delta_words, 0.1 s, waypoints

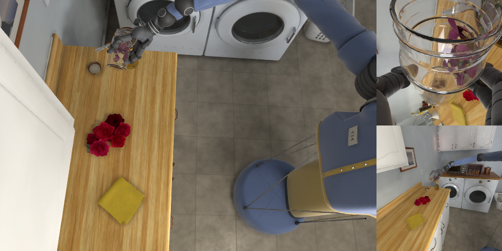R -212 1196 727, -77 49 -41, 49 86 12, 76, tips 0 -48 176, 15 48 178, -15 52 178. Camera 1476, 7 94 32, 100 -8 0

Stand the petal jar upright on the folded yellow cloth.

R left 1 down 10 near 9 tipaway 15 tipright 2 close 14t500521496i500480497m500480498
